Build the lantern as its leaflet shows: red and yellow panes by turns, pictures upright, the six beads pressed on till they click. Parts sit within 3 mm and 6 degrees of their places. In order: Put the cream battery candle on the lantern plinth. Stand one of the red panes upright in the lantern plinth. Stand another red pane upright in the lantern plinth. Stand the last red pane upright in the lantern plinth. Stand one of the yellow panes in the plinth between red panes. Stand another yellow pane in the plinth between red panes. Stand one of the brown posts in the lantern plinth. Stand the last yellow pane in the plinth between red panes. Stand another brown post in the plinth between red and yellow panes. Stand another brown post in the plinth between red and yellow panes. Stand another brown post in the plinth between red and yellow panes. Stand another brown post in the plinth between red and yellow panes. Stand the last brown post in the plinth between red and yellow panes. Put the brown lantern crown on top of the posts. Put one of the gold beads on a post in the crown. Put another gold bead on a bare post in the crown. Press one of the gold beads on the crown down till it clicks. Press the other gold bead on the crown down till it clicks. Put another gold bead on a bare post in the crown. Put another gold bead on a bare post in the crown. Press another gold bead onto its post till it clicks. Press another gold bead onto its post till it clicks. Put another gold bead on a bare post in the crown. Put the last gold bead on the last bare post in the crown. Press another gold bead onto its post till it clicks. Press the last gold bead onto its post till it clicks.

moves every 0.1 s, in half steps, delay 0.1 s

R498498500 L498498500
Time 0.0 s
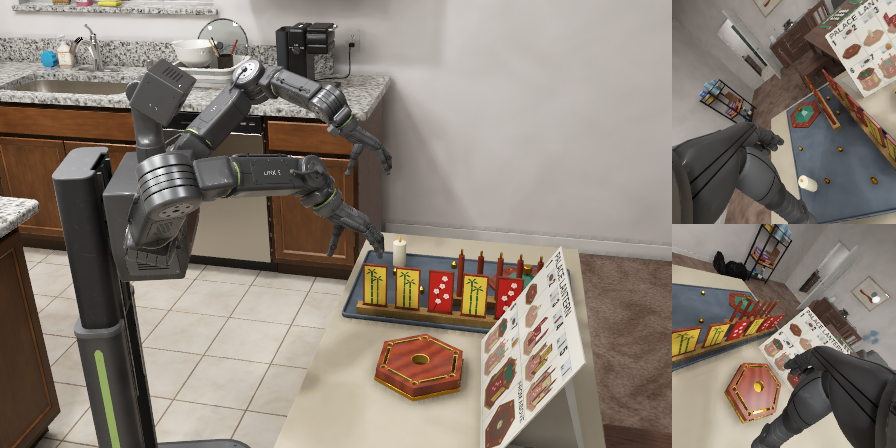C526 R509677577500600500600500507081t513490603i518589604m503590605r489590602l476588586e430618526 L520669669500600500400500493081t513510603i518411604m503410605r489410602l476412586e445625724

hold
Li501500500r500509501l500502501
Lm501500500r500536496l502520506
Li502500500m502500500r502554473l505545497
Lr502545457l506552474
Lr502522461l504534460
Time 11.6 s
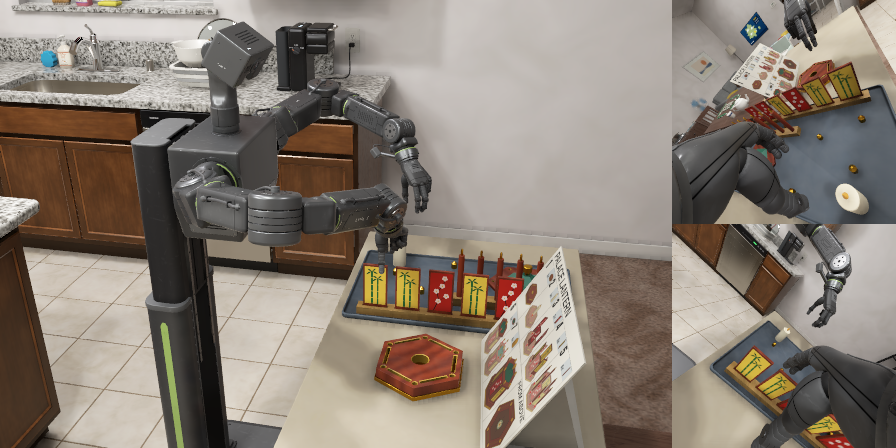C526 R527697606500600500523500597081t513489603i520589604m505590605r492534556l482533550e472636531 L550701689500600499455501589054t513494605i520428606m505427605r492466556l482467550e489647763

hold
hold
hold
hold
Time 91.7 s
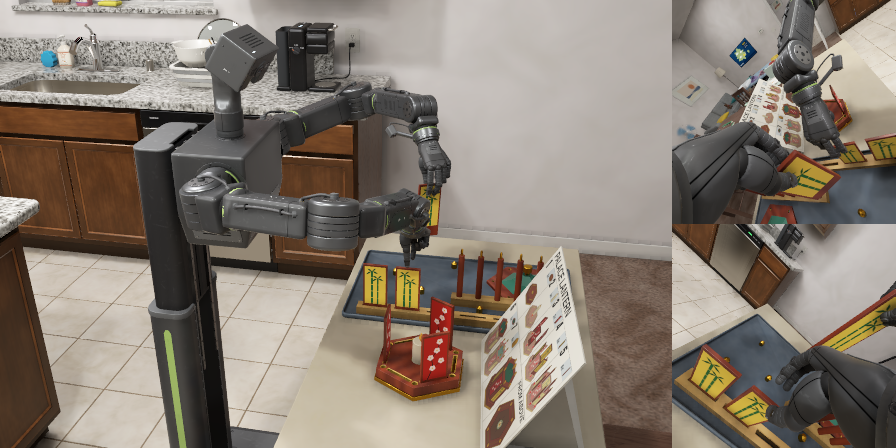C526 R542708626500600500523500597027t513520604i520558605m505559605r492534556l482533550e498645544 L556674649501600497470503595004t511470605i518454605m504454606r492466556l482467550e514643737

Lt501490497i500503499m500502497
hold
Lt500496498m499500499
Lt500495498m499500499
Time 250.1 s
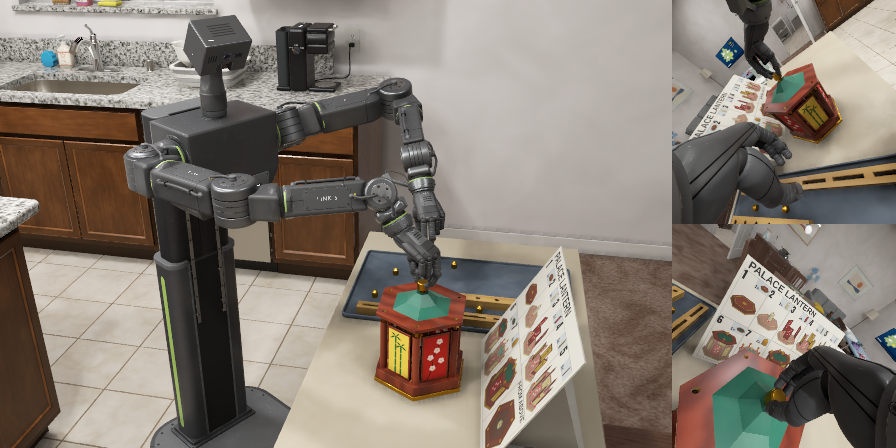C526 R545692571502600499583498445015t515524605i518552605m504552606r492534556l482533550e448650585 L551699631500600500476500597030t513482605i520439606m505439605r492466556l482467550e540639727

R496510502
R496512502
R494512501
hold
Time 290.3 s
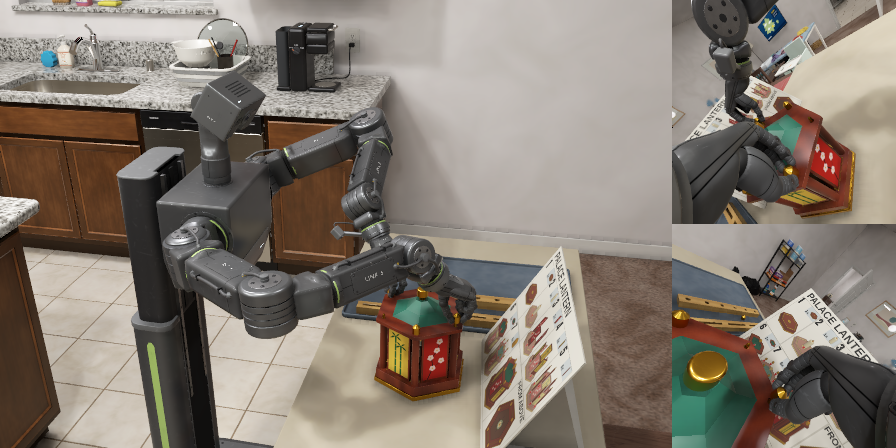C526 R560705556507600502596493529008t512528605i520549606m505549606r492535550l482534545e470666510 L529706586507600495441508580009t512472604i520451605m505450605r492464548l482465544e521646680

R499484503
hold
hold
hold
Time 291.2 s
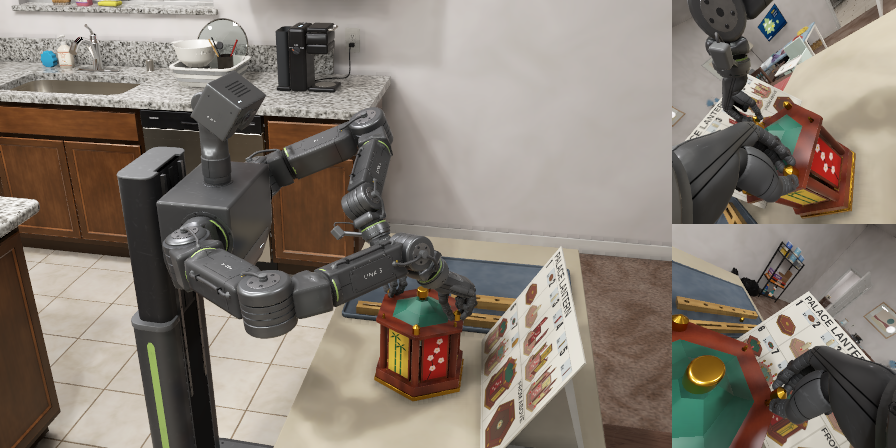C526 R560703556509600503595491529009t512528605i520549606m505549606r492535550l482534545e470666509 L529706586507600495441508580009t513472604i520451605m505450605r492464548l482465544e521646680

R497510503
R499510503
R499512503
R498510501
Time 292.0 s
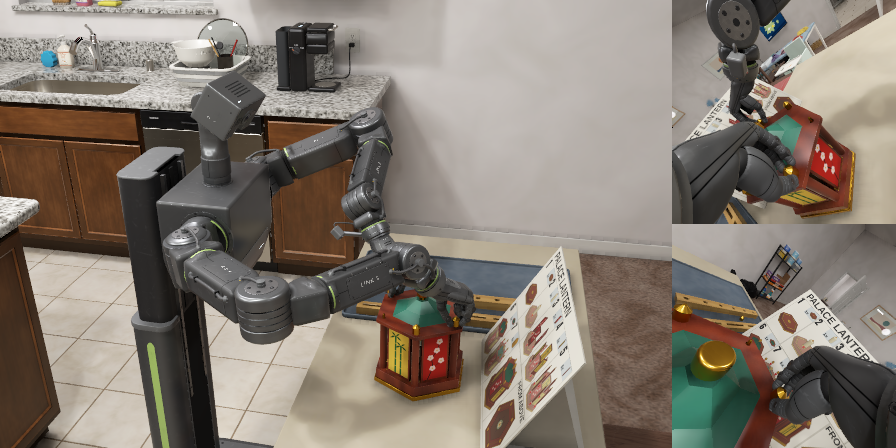C526 R560707556511599503595489528008t513528604i520549606m505549606r492535550l482534545e469668508 L529706586507600495441508580009t512472604i520451605m505450605r492464548l482465544e521646680

hold
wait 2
R499498503
hold
hold
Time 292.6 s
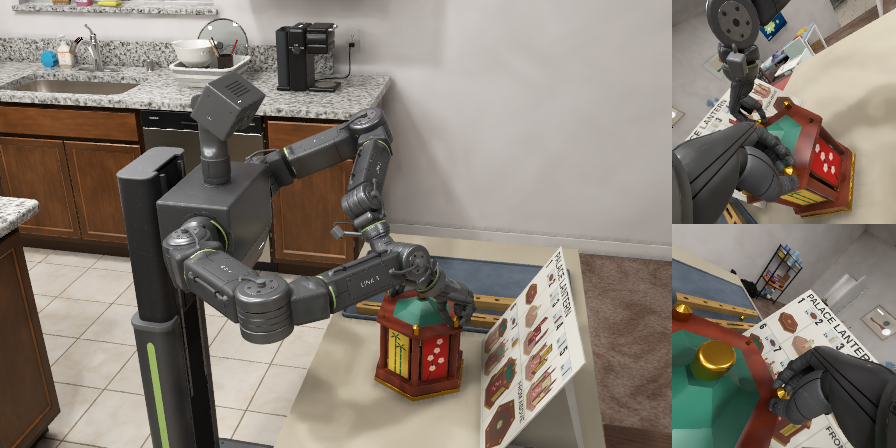C526 R560707556511599503595489528008t513528604i520549606m505549606r492535550l482534545e469668508 L529706586507600495441508580009t513472604i520451605m505450605r492464548l482465544e521646680

Rt500504499i499497499m500498499 Lt500496499i499503499m500503498
Rt500501500i500499500m500499500 Lt500499500i500501500m500501500
Rt500499500i500501500m500501500 Lt500501500i500499500m500499500
Rt500499500i500502500m500502500 Lt500501500i500498500m500498500
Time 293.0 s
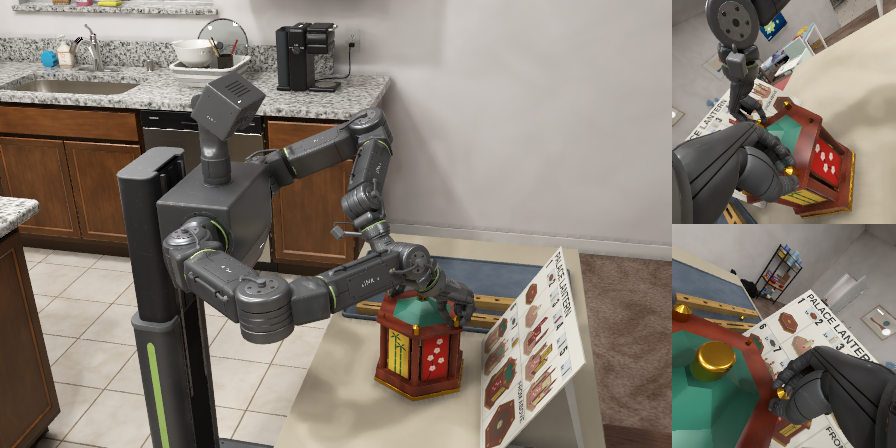C526 R560707556511599503595489528009t513528604i520549606m505549606r492535550l482534545e469668508 L529706586507600495441508580010t512473604i520451605m505450605r492464548l482465544e521646680

Rt500498500i500502500m500503500 Lt500502500i500497500m500498500
Rt500497500i500503500m500503500 Lt500502500i500497500m500497500
Rt500493500i500507500m500508500r500500501l500500501 Lt500505500i500494500m500494500r500500501l500500501
Rt500492500m500506500r500500502 Lt500504500r500501504l500502502
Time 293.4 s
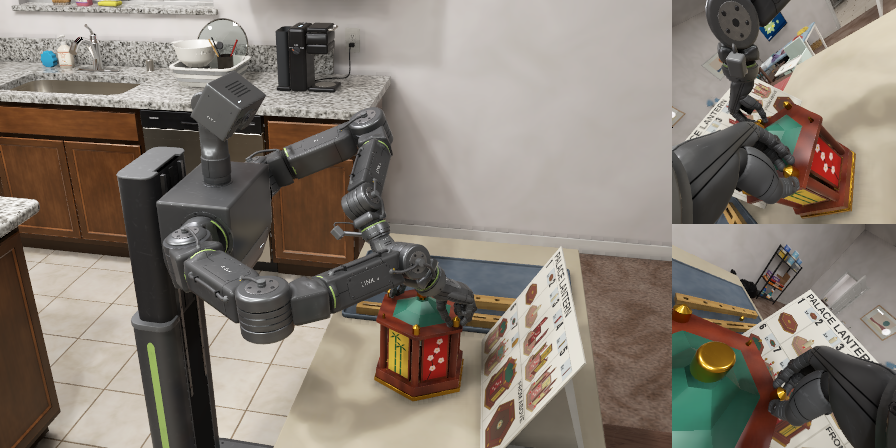C526 R560707556511599503595489528013t513526604i520552606m505552606r492535550l482534545e469668508 L529706586507600495441508580015t512475604i520448605m505447605r492464548l482465544e521646680

Rt500492500r500500503 Li500496500l501502503
R496500501t500493500l500500501 Lr500500503l500501502
R496496501m500500499l500500501 L499494503r500500503l500500502
R496486501r500500502l501498503 L497480503r500500502
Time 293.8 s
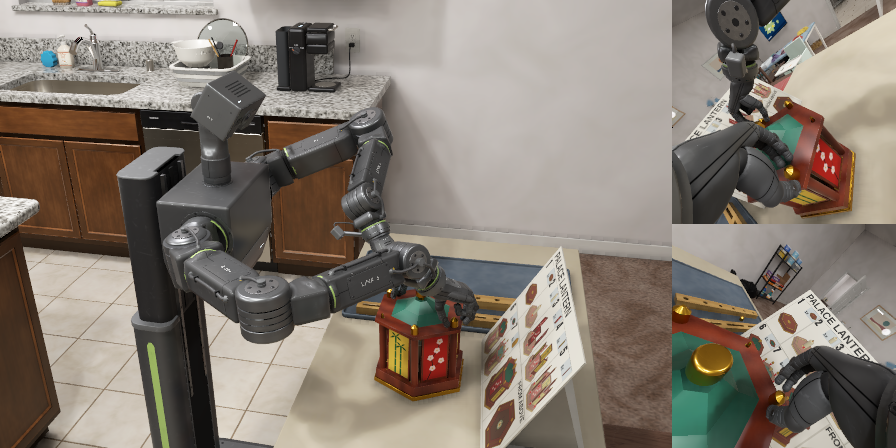C526 R560706556511599503595489528026t513520604i520558606m505558606r492535552l482534546e469668508 L529706586507600495441508580024t512479604i520443605m505442605r492465552l482467546e521646680

R496476501 L494468507501500504500
R492468501500500504500t500503500 L487470518505500509500r500500501l500500501
R485468499498500511500t500504500r500499501l500500501 L484480525509500514500m501500500l500500501
R480478497496500517500t500504500 L486490520l500500501
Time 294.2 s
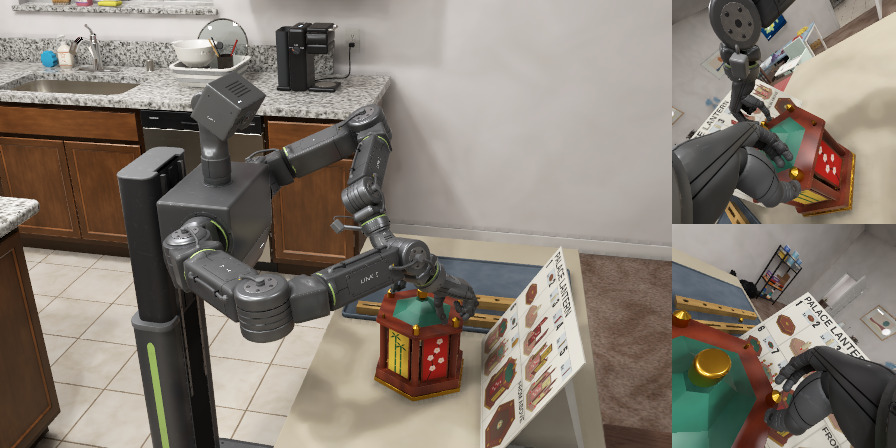C526 R559703556510600503595490528028t513517604i520558606m505557605r492535554l483532549e469666509 L528701587504600497440505580024t512479604i520443605m505442605r492465554l482467548e520643682

R478488498494500517500l500500501 L492496512r500501501l500500501
R484496497496500512500r500500501 Ll501500501
hold
Ll501500501
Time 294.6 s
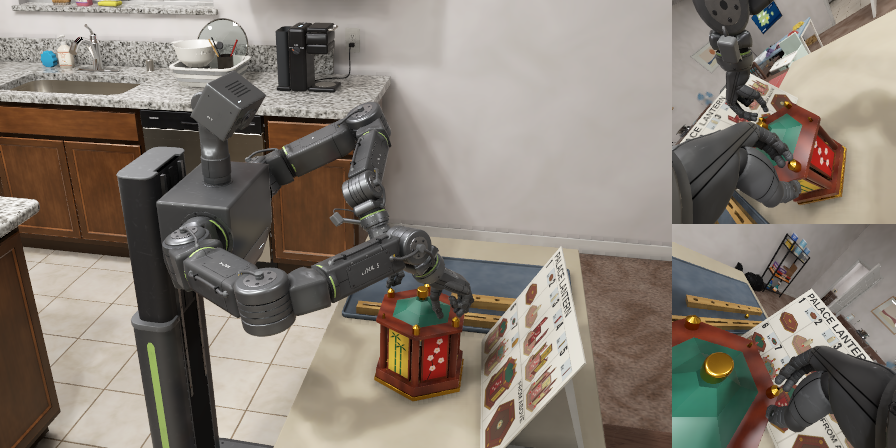C526 R556701555501600500596499529025t513520604i520558606m505558605r492534555l482532550e469664509 L526701589500600499440501580024t512479604i520443605m506442605r492466555l482467549e520643683

hold
hold
R496504501
R496510501
R496518501
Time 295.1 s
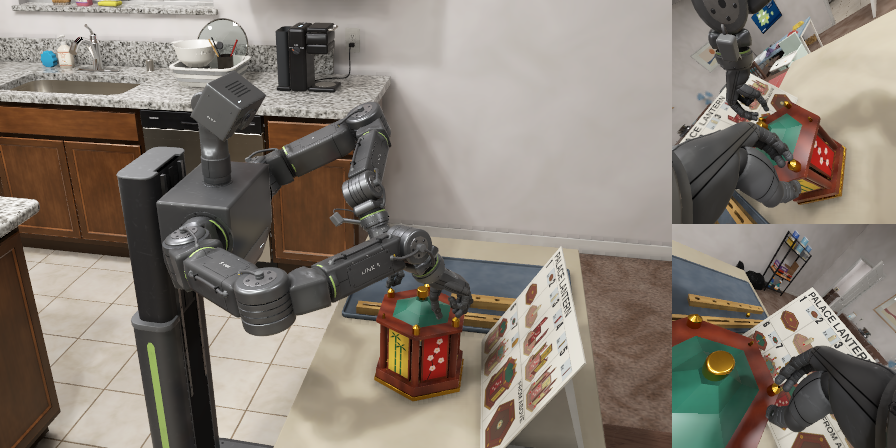C526 R556701555500600500596500529025t513520604i520558606m505558605r492534556l482532550e469664509 L526701589500600499440500580024t512479604i520443605m506442605r492466555l482467550e520643683

R496524501
R496528501 L499504503
R496532501i499499499m500502501 L501512504
R498530501 L501522504
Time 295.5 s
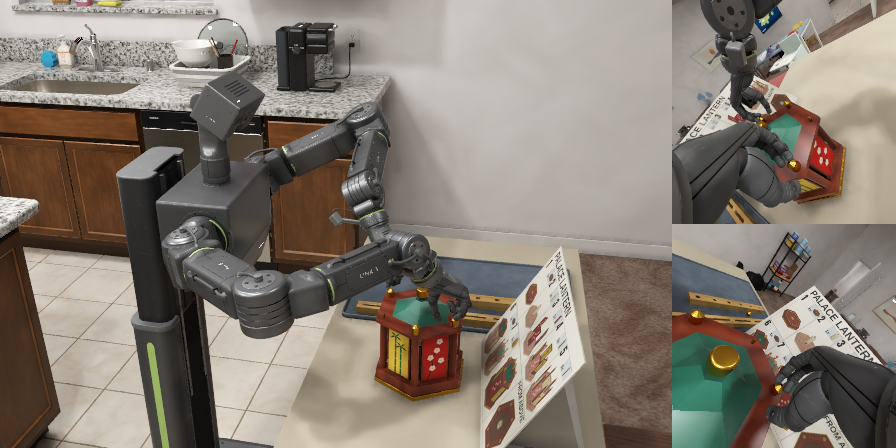C526 R555704555502600501596498529024t513520604i521560606m505554603r492534556l482532550e469665509 L526701589500600499440501580024t512479604i520443605m506442605r492466555l482467550e520643683

R500522500i498497499m501506504 L503528501
R498512501i498497500m501508505 L500530500
R497502499m501509506 L500534500503500501500i499500500
R500488500i498496500m502510506 L500530500m500496503
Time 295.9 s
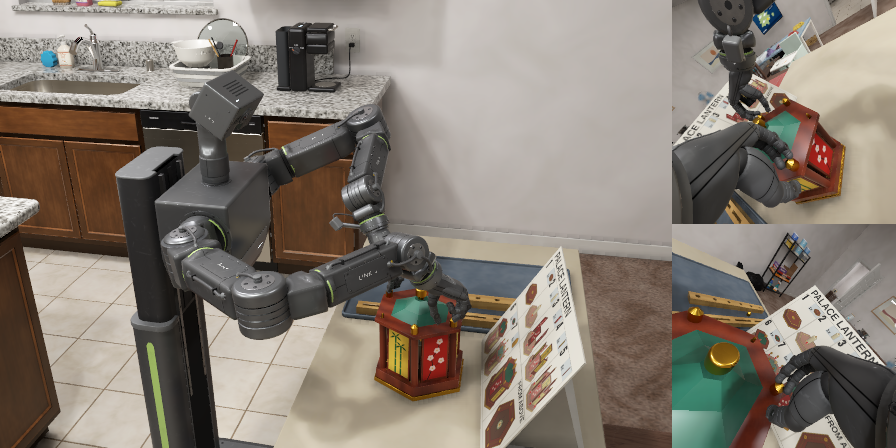C526 R555704555502600501596498529024t513520604i521560605m505553602r492534556l482532550e469666509 L526704589501600499440502580023t512479604i521440606m505446602r492466555l482467550e521645683

R500474500m502510506 L499524503i498502500m500494504
R500458500500502500500i498494499m502511504 L498514505m501492505
R498448501499506498500m501505501e500472504 L498504505i498502500m501490506e497492497
R498450501500518494500i501500500m499497498 L497490503m501488506
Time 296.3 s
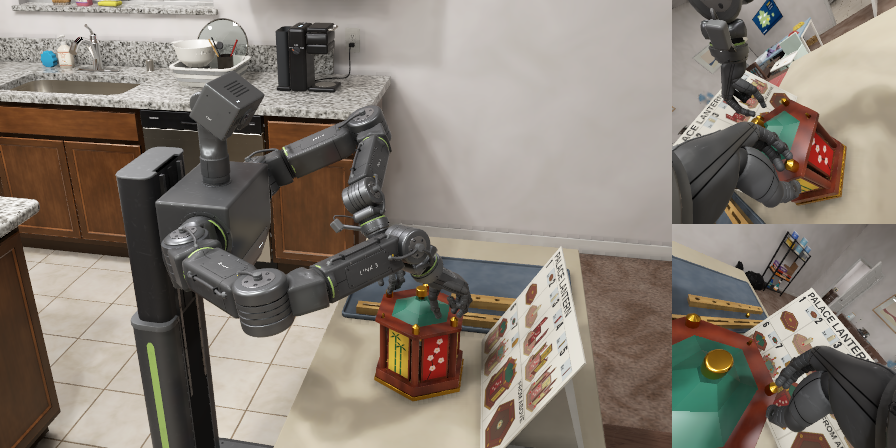C526 R555698555501600500596499527027t513520604i519556605m507564608r492534556l482532550e469664509 L527704589501600499440502580022t512479604i520441605m505448602r492466555l482467550e521645683

R496458500500532489500i501502500m499494497 L497476503m501488506
R494464500500542483500 L497464503m502488505
R491468499499544481500 L498454507i499505500
R490470502499544481500 L513454529i501500500m500503498
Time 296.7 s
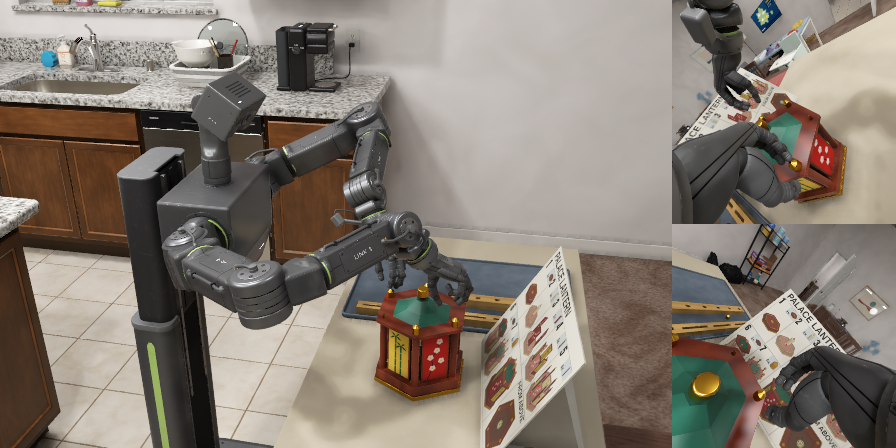C526 R555693554508600500599492510025t513520604i520557605m506558605r492534556l482532550e467661509 L527700589500600500440500580027t512479604i519443605m506436608r492466555l482467550e519643683

R492472501500544483500 L533456558m499506497
R494474502500542483500 L548462582m499506497
R497478503501536485500e506476511 L554466593e480510589
R497484503e504478509 L555470595e478512583
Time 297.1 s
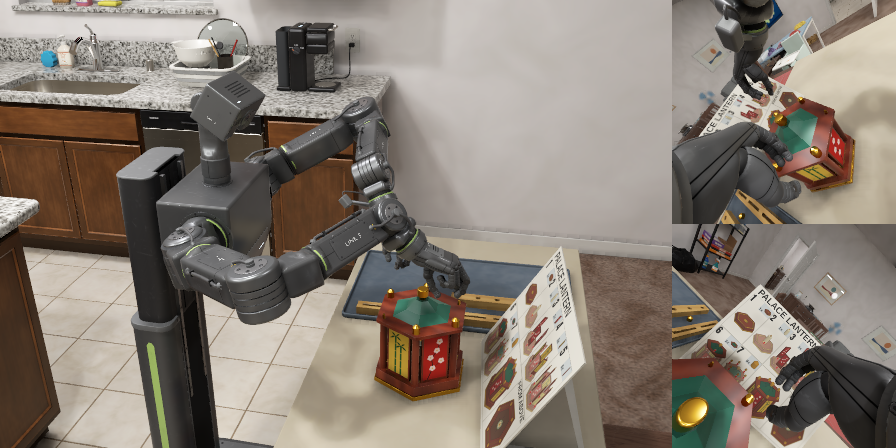C526 R554688554518598497597482484025t513520604i520558605m506558605r492534556l482532550e467658509 L533693599500600500440500580025t512479604i520443605m505441605r492466555l482467550e517642691

R496490501500510496500 L552472587m500501500e477514575
L541476570502500499500
L530482551
L517490528
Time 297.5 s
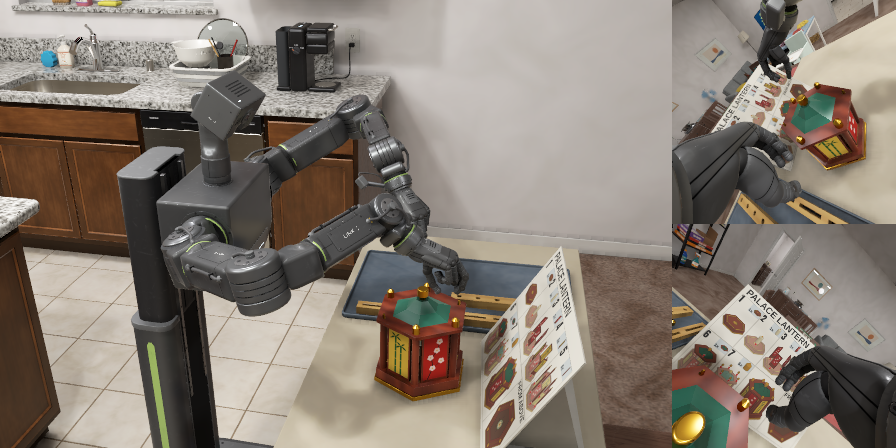C526 R554686554521598496595479477025t513520604i520558605m506558605r492534556l482532550e467655510 L541689613500600500440500580024t512479604i520443605m505442605r492466555l482467550e514644705

hold
hold
hold
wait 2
R498500501
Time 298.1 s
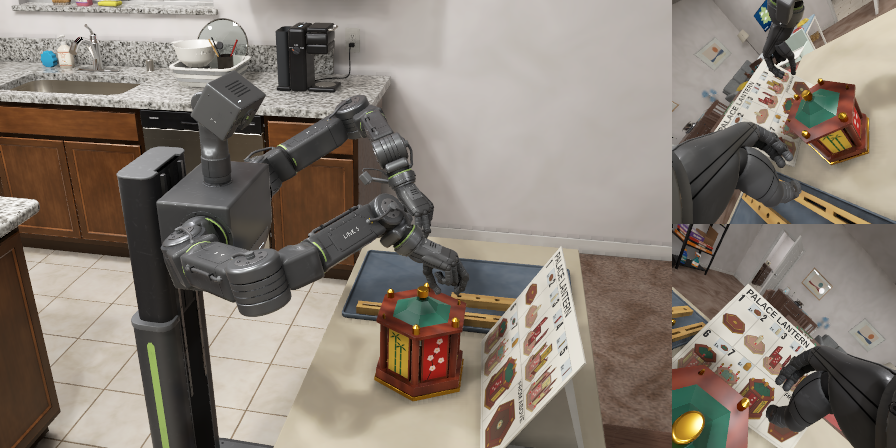C526 R554687554520598496595479478025t513520604i520558605m506558605r492534556l482532550e467655510 L543688615500600501440500580024t512479604i520443605m505442605r492466555l482467550e513645708

hold
R497500499
hold
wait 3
B500506500
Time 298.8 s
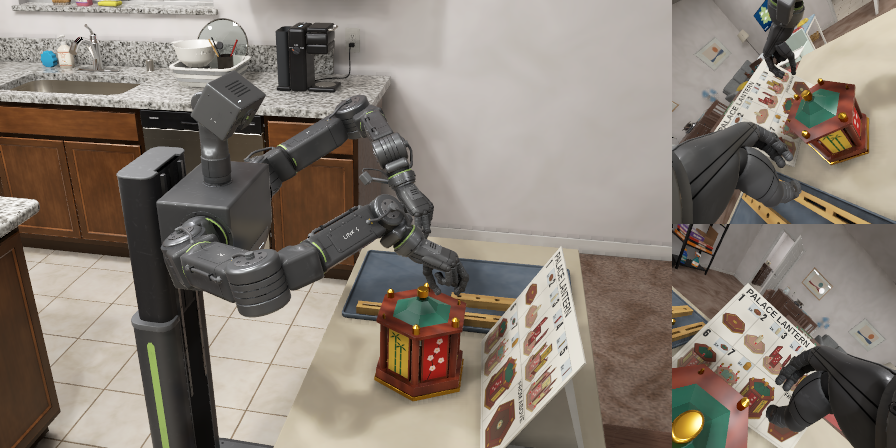C526 R554687554520598496595479478025t513520604i520558605m506558605r492534556l482532550e467655509 L543688615500600501440500580024t512479604i520443605m505442605r492466555l482467550e513645708

B501516500
R498498507 L498500505 B501527499
B501537499
B501547499
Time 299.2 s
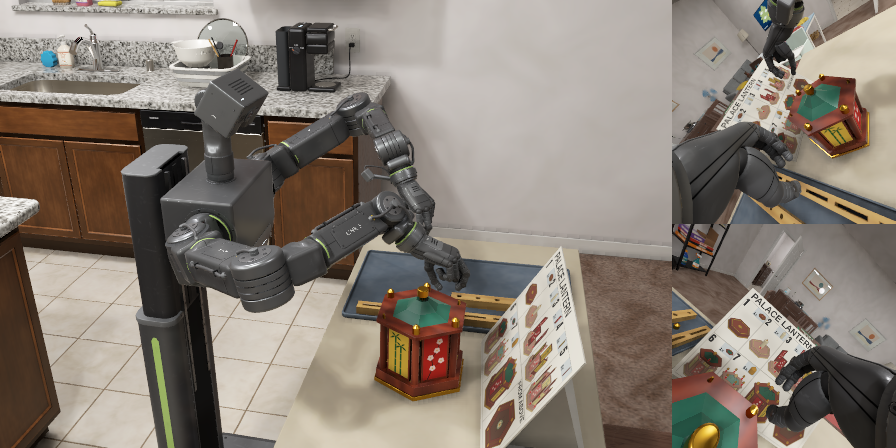C526 R557687563520598496595479477025t513520604i520558605m506558605r492534556l482532550e470655520 L545688624500600501441499580024t512479604i520443605m505442605r492466555l482467550e515645718

B502555499
B503560499
B503564499
B502566499
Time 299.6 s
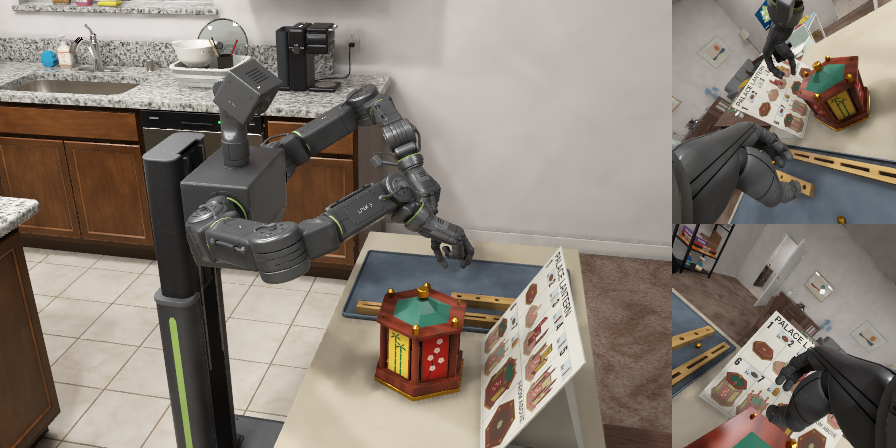C526 R562687584520598496595479477025t513520604i520558605m506558605r492534556l482532550e474655537 L551688645500600501441500580024t512479604i520443605m505442605r492466555l482467550e521645735

B502566499
B502564499
B502560499
B502553499
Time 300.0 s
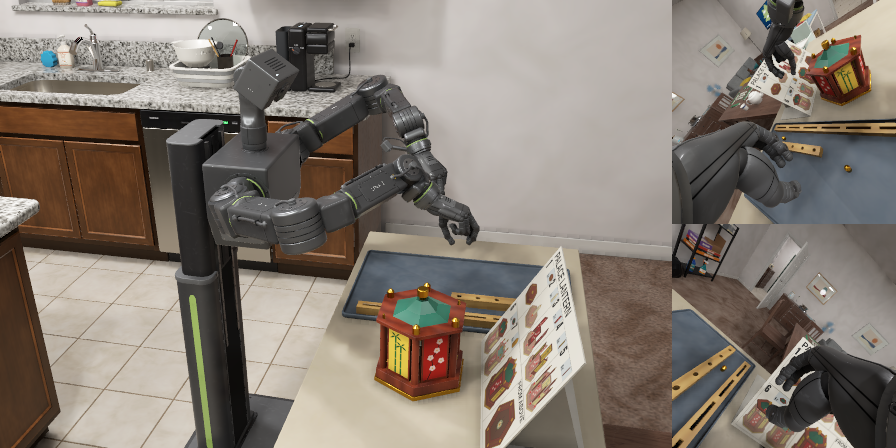C526 R570687611520598495595479477025t513520604i520558605m506558605r492534556l482532550e481655563 L559688672500600500441500581024t512479604i520443605m505442605r492466555l482467550e529645761

B502545499
R496500495500500500500 B501536499
R495500493 B501526500
B501515500
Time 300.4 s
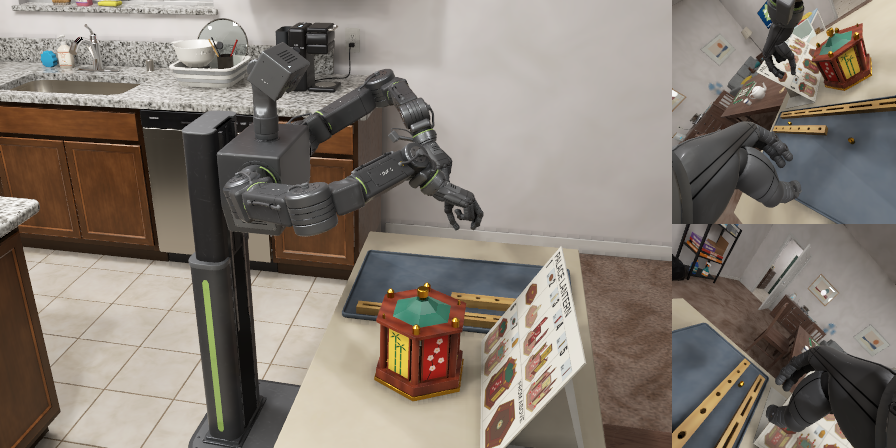C526 R575687628520598495595479477025t513520604i520558605m506558605r492534556l482532550e486655582 L564688689500600500441500581024t512479604i520443605m505442605r492466555l482467550e534645780

hold
hold
hold
hold
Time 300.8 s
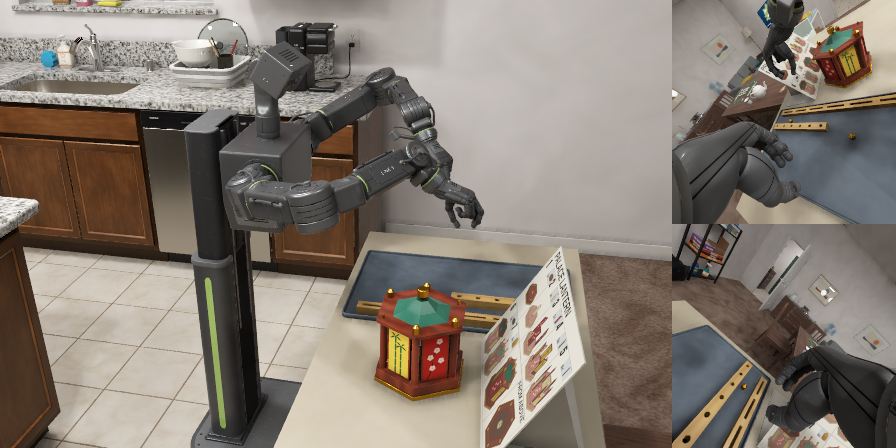C526 R575687629520598495595479477025t513520604i520558605m506558605r492534556l482532550e487655586 L565688690500600501441500581024t512479604i520443605m505442605r492466555l482467550e535645783

hold
R511512502t500499500i500502500m500501500 L495512493t501502500i500498500m500499500
R525530497501500502500 L491530478
R545556489501500504500 L485554456
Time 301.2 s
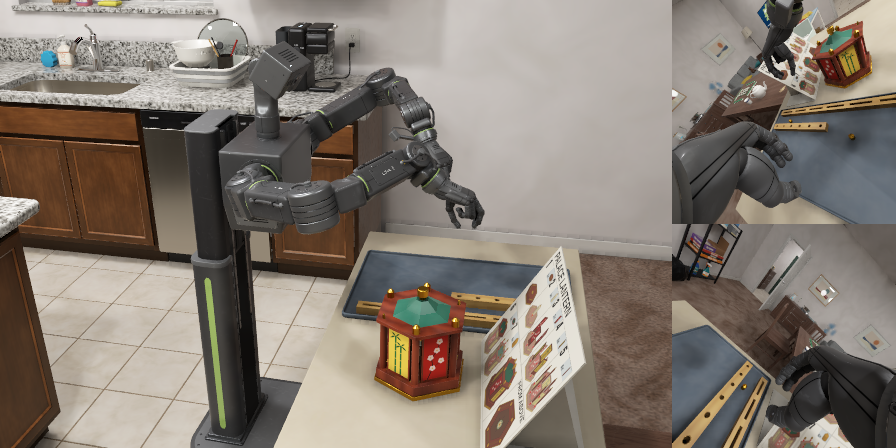C526 R576688630520598495595479477026t513520604i520558605m506559605r492534556l482532550e488656586 L564689690500600500441500581025t512480604i520442605m505442605r492466555l482467550e536645783

R563576484501500504500 L483574440m500499500
R573590484501500504500 L479588429
R580596484501500504500e552542535 L477596425e536526422
R580598484500500504500e555544541 L475598424e534530416
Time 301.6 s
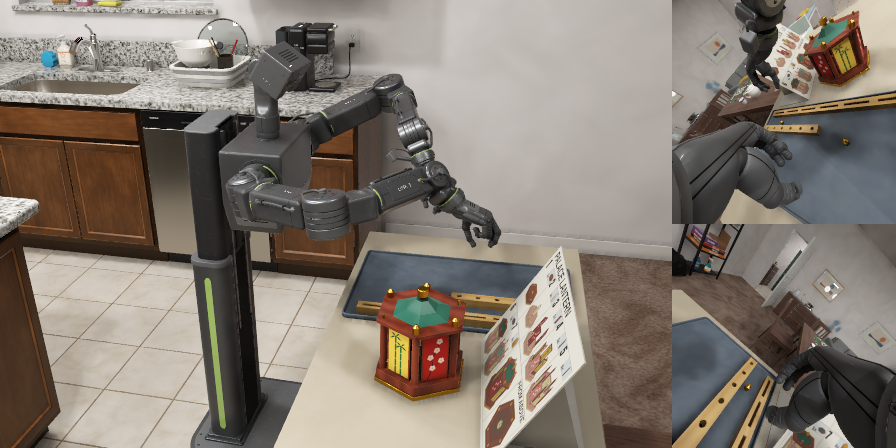C526 R589703627516599496596483476027t513519604i520559605m506559605r492534556l482532550e496663590 L561704678500600501441499581028t513481604i520441605m505441605r492466555l482467550e542649771

R580598484500500504500e557546548 L475598424
R580600484501500504500e560552556 L475596424497498499500
R582600485501500504500 L475596424
R580596486501498502500 L475594426
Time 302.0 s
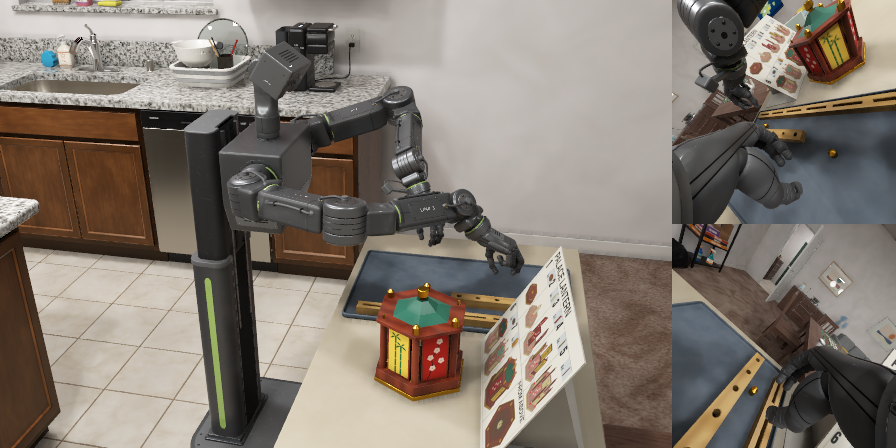C526 R603721624512599497596487477027t513519604i520560605m506559605r492534556l482532550e506671599 L558721665500600501441499580028t513481604i520441605m505441605r492466555l482467550e547656756

R576590486501500502500 L478590431
R560574489501500502500 L480574443
R544554492 L486554458
R523530498 L491528478
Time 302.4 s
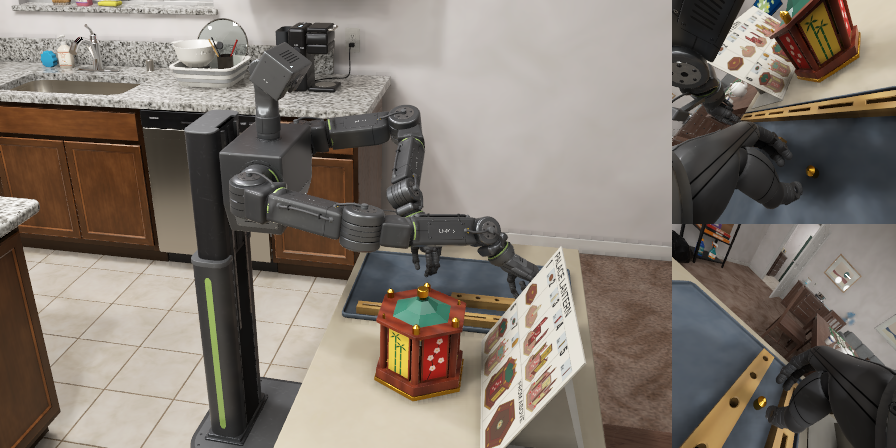C526 R614733622510600498597490477027t513519604i520560605m506559605r492534556l482532550e513679609 L555733655500600501441499580028t513481604i520441605m505441605r492466555l482467550e548664746

L495512491
hold
hold
R498498501
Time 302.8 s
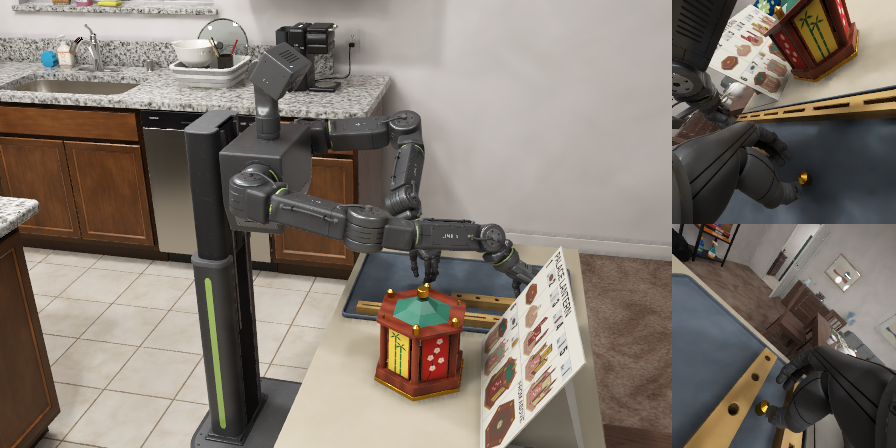C526 R616736621510599498597490477027t513519604i520560605m506559605r492534556l482532550e515682614 L554736653500600500441500580028t513481604i520441605m505441605r492466555l482467550e549667743

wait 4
R496496501
hold
hold
R496496501
hold
hold
hold
R496508500 L496514501e500506496
R496520500498500501500 L496532501499500503500e501518491
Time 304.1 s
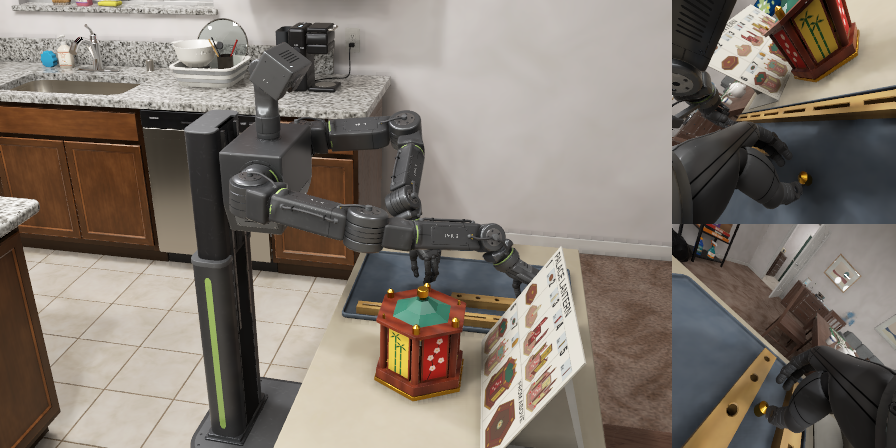C526 R616736621510599498597489477027t513519604i520560605m506559605r492534556l482532550e515682614 L554736653500600500440500580028t513481604i520441605m505441605r492466555l482467550e549667743

R493534498 L496544501
R494540500 L497544503
R496538500 L497530503
R496530501
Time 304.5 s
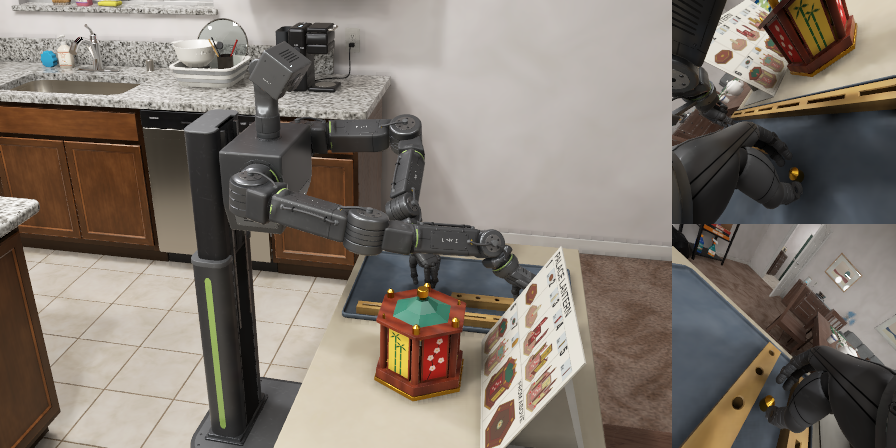C526 R616742621510599497597490477027t513519604i520560605m506559605r492534556l482532550e515685615 L554743653499600500441500580028t513481604i520441605m505441605r492466555l482467550e549671742

R494520502
hold
hold
hold
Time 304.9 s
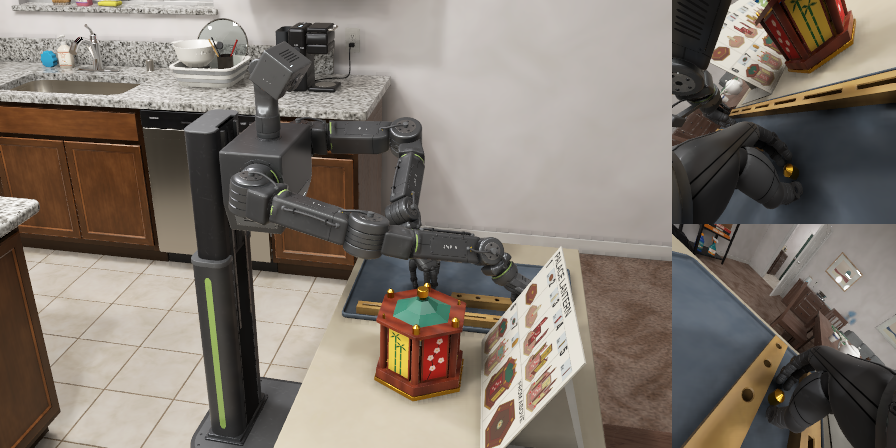C526 R616745621510599497597490477027t513520604i520560605m506559605r492534556l482532550e516686616 L554744653499600500440500580028t513481604i520441605m505441605r492466555l482467550e549672742

hold
Rt500499501
hold
L500498500
hold
R498502501t500498500
hold
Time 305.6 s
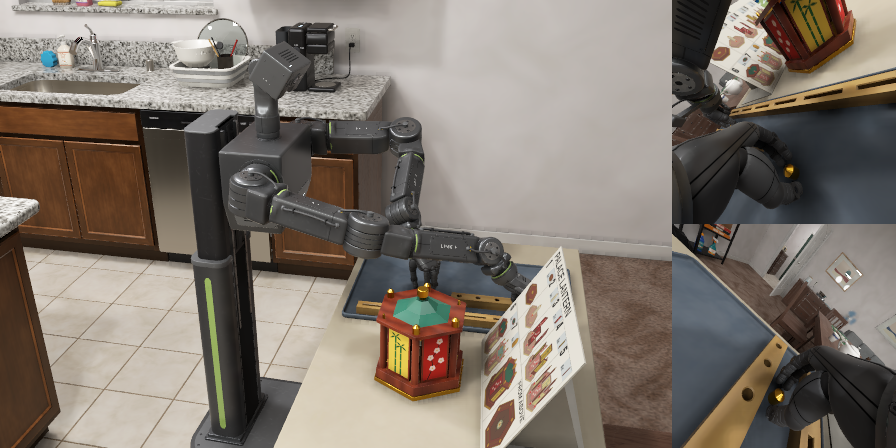C526 R616745621510599497597490477026t513520605i520560605m506559605r492534556l482532550e516686616 L554744653499600500440500580028t513481604i520441605m505441605r492466555l482467550e549672742

Rt500498500
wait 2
Rt500505500i500496500m500495500 Lt500495500i500505500m500506500
Rt500511500i500490500m500489500 Lt500489500i500511500m500511500
Ri500489500 Lt500497500i500501500m500501500
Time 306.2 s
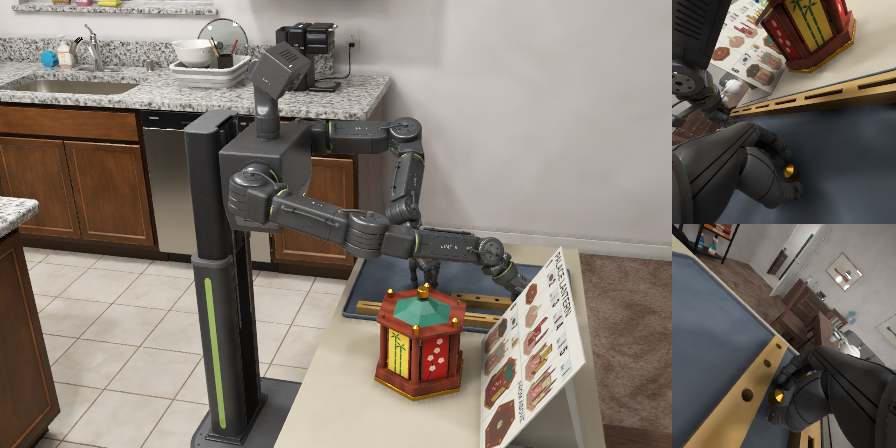C526 R616745621510599497597490477026t513520604i520559605m506558605r492534556l482532550e516686616 L554744653499600500440500580026t513480604i520441605m505442605r492466555l482467550e549672742

Rt500504499i500499500m499499499r500500499 Lt500493498i499503499m500503498r500500498l500500498
Rt501507498i499498499m499497498r500500497l500500498 Lt500499500i500504500m500504500r500500501l500500501
Lt500498500i500504500m500505500r500500501l500500501
Rl501500498 Lt500502501i500504500
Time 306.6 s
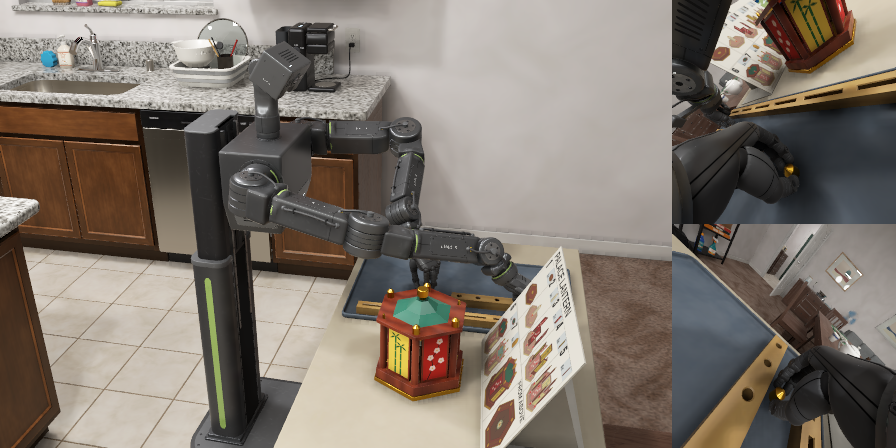C526 R616745621510599497597490477011t513528604i520552605m505551604r492534554l482532549e516687616 L554744653499600500440500580012t513473604i520448605m505449605r492466555l482467549e549672742

Ri500497500r500500498l501500498 Lt500498499i500499499m500499499
Ri500496499r500500498 Lt501493498i500500499m500500499r500500497l500500498
Rr500500498l500500498
R496490501r500500498 L499490503i499503499m500503499
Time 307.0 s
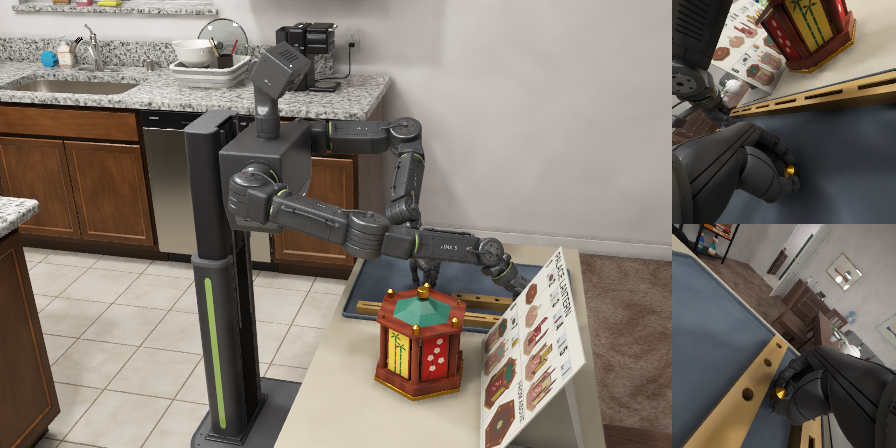C526 R616745621510599497597490477010t513529604i520552605m505550604r492534552l483532547e516687616 L554744653499600500440500580012t513473604i520449605m506449605r492466555l482467550e549672742

R496476501 L499474503r500500498l501500498
R491452504500498500500 L503446507t500496499i499504499r500500498
R477430507500492500500t500506498r499501498l500501499e485456461 L509418518499498498500r500500498l501500498e497444525
R456414513500486500500 L520398535499496498500r500500498l500500498e494432541
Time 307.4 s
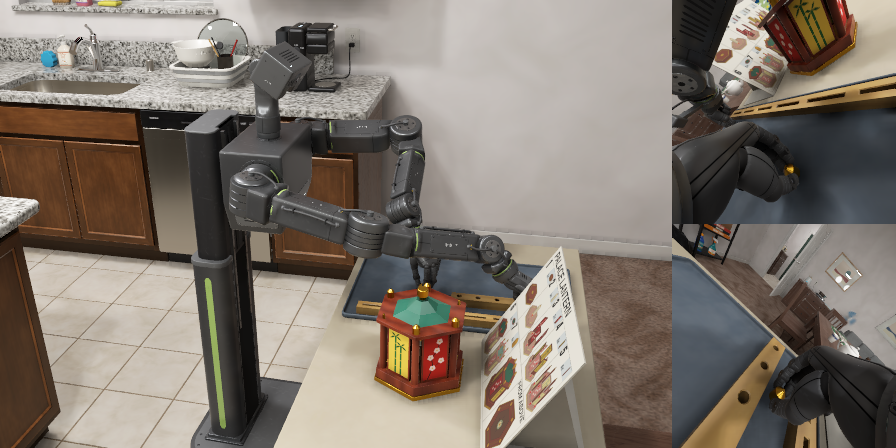C526 R615741621510599497597490477010t513529604i520552605m505550604r492534550l483532546e514683613 L555739653499600500440500580010t513472604i520449605m506449605r492466552l483467547e549667744

R429410521500476500500 L531388552500492500500t500495499r500500498e490426557
R411410526500470500500 L540384564501490502500
R401412528501466502500r500501499l500501499 L544384569501488502500
R399414528501466502500 L546384570502488499500t500494498i500503500r500499499l500499499
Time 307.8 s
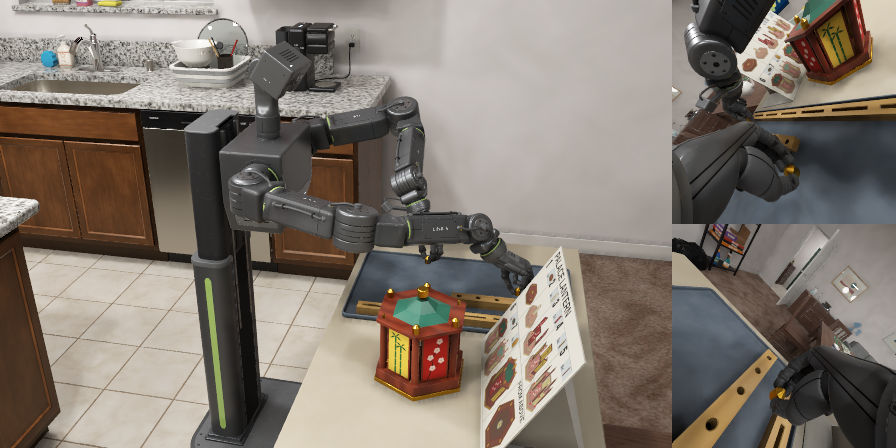C526 R606728623511599498599489488009t512529604i520552605m505550604r491535549l482533545e508675601 L559723661500600499437500578010t513472604i519449605m506450605r492466550l482467545e547657752

R399414528501464502500 L546384570502490499500
R399414528501464502500 L546384570502490499500e473454564
R401412528501464502500 L544386569500490500500e471458558
R401414528501466504500 L539398562500490500500m499503499r499499499l500499499
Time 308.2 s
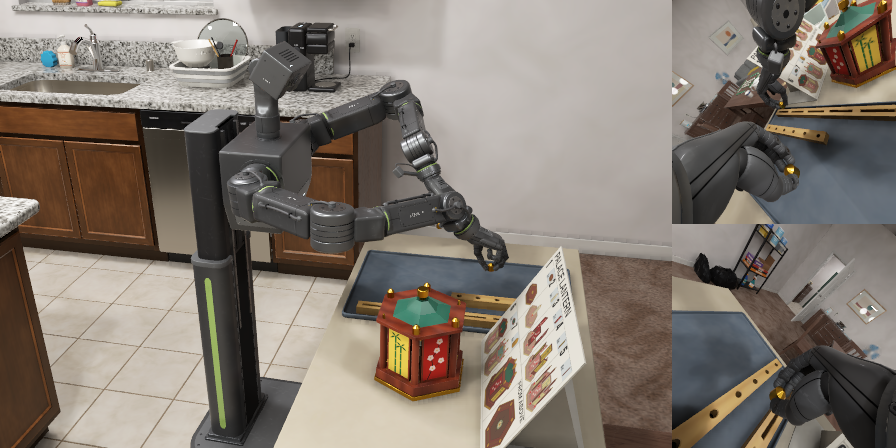C526 R589713628512599500599489509009t512529604i520552605m505550604r491536548l482534544e495668589 L567703672500600500432500574010t513472604i520449605m506449605r492466549l482466545e544649765

R399414528501466504500e439466466 L530418550500492500500
R401414528501466502500 L519446533
R403416527501466502500
R415426524501468502500 L502488506
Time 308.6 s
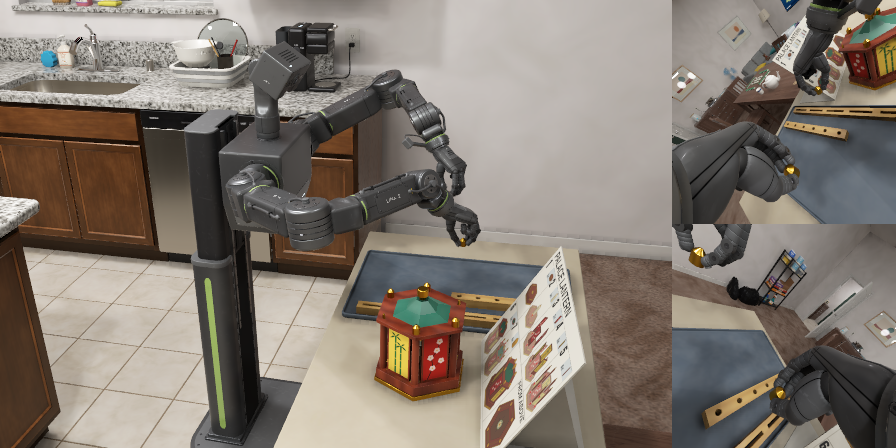C526 R573698633511599502595489528009t512529604i520552605m505550604r491536548l482534544e484662582 L573688681500600499429501570010t513471604i520449605m505450605r491465548l482465544e540644772

R434442519501476504500
R456462515501484502500
R478480509
L499500503
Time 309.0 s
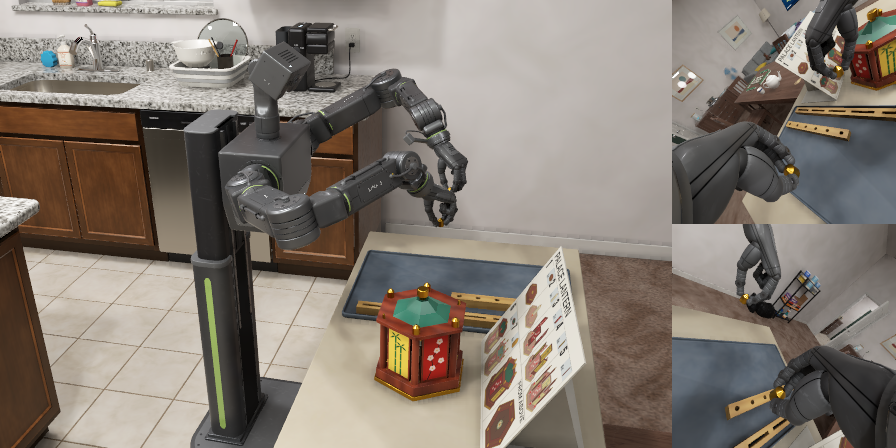C526 R560687636510599504590489542009t512529604i520552605m505550604r491536548l482534544e477660579 L574687682500600499429500570010t513471604i520449605m505450605r491465548l482465544e539644772

R496496501501498502500t501503499i500498499m500499500r500500501
Rl500500501
Rr500499501
Ri499498500r500499501
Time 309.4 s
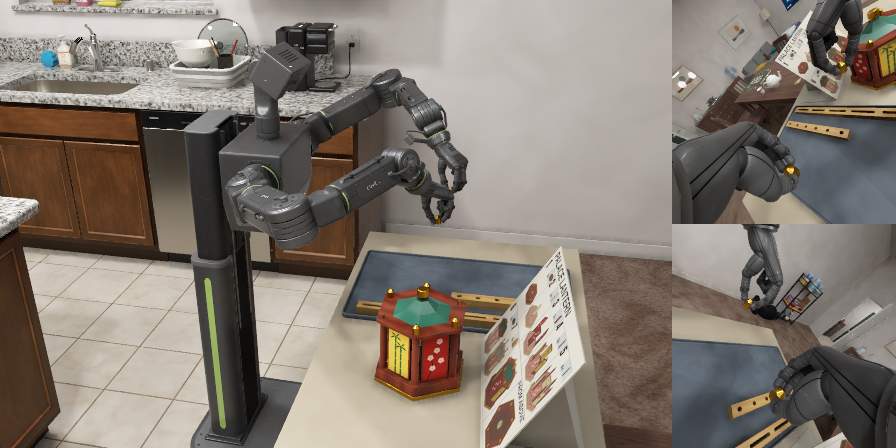C526 R560687636509599504590490543010t513528604i520552605m505550605r491536549l482534544e477660579 L574687682500600500429500570010t513471604i520449605m505450605r491465548l482465544e539644772

B499495500
B497487500
B495477501
B494468501
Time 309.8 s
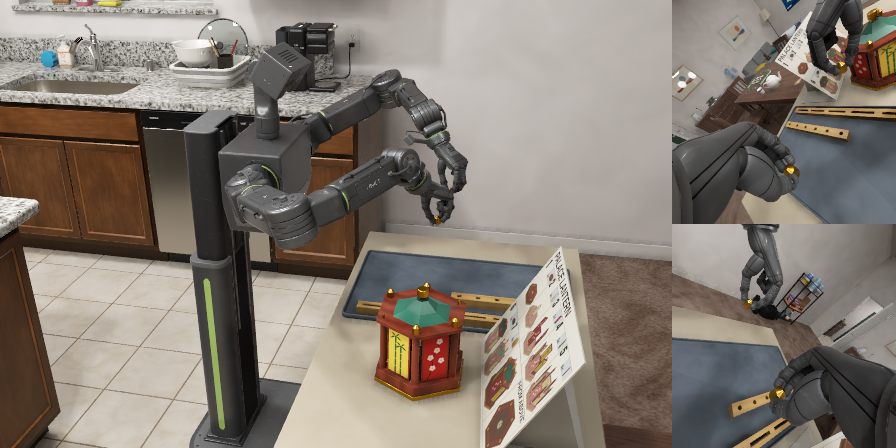C526 R559687634509600504590490543010t513528604i520552605m505550605r492535550l482534545e475660574 L573687680500600499429500570010t513471604i520449605m505450605r491465548l482465544e537644768

Li499504499 B492459501
B491452501
B489446501
B488441501
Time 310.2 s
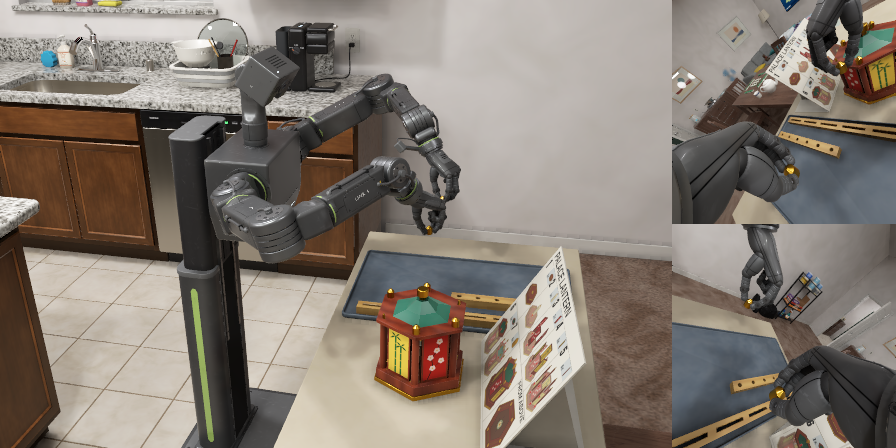C526 R552687620509599504589490544010t513528604i520552605m505550605r492535550l482534545e469660562 L566687665500600499429500570010t513472604i520449606m505450605r491465548l482465544e531644755

B488437502
B488435502
B487434502
B487435501
